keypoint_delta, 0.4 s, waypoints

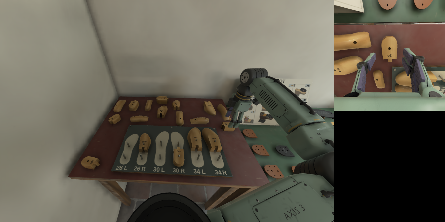R 349 443 439, 0 100 0, -6 0 -100, 68. Base. Camera 1351, 0 65 76, 100 0 0

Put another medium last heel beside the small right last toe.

R499546500500500491501500509 B500500500
